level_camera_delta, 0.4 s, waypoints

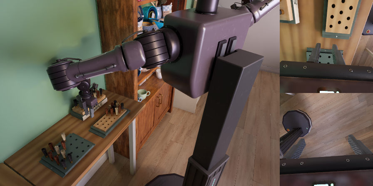R 609 348 1156, 0 100 0, 79 0 61, 110. L -282 707 822, 0 100 0, 87 0 -50, 29. Base. Camera 839, 0 56 83, 100 -1 0

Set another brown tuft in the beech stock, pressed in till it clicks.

R500500500500500500500 L403523369500500500500 B500500500
